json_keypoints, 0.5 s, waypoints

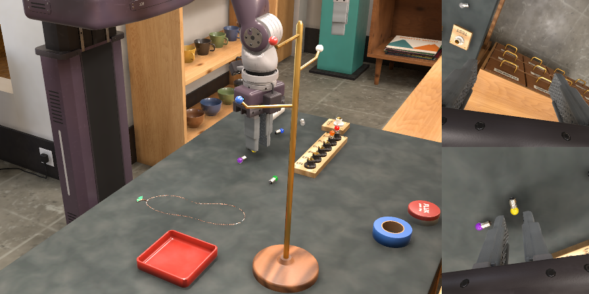R 491 -176 29, 0 0 -100, 32 95 0, 22. L 528 150 202, 0 -1 -100, -28 96 -1, 94. Camera 945 -1073 526, -46 76 -45, 86 51 -1
{"right": {"points": [491.2, -175.8, 149.3, 484.2, -195.4, 29.3, 497.5, -155.6, 29.3]}, "left": {"points": [528.1, 151.0, 322.0, 512.4, 204.6, 201.4, 544.0, 95.0, 202.5]}}

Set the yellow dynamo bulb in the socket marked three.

{"right": {"points": [493.0, -174.6, 139.3, 486.7, -191.9, 19.3, 498.5, -156.8, 19.3]}, "left": {"points": [528.0, 151.3, 322.1, 512.3, 204.9, 201.6, 543.9, 95.4, 202.6]}}
